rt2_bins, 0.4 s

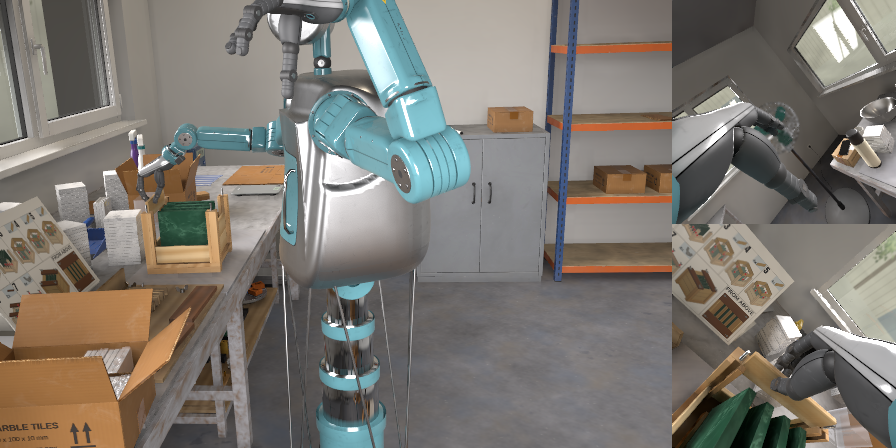R 466 -597 214, 9 -6 -99, 97 -23 10, 4, tips 14 38 124, 23 57 125, 6 57 125. L 215 564 631, 40 32 -86, -57 -64 -51, 96, tips 15 12 123, 21 -106 124, 4 -106 125. Base. Camera 296 1397 666, -19 -94 -27, -98 20 -3

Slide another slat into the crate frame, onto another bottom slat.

0 127 130 114 137 161 129 255 128 128 128 128 128 128 128 128 128 128 128 128 128 128 128 0 128 128 128 128 128 128 128 128 128 128 128 128
